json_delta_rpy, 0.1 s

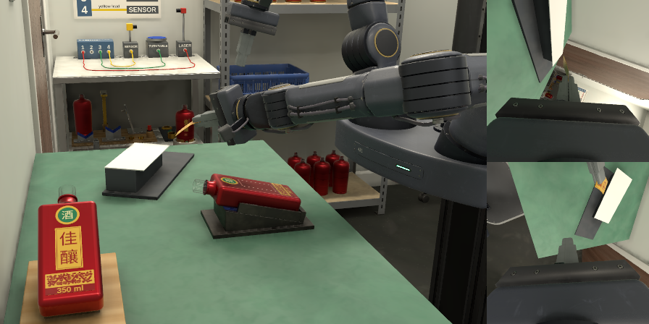R 382 -272 1071, 24 -6 -97, 94 -23 25, 0. L 526 -186 967, 34 -89 -29, 30 -19 94, 0. Base. Camera 1059 929 1291, -47 -82 -32, -87 49 2

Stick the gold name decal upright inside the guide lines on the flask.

{"right": {"position": {"x": 9.4, "y": 16.5, "z": 1.0}, "rotation": {"roll": 0.0, "pitch": 0.0, "yaw": -0.2}}, "left": {"position": {"x": -4.9, "y": 21.9, "z": 4.1}, "rotation": {"roll": 0.1, "pitch": -0.1, "yaw": 1.7}}}
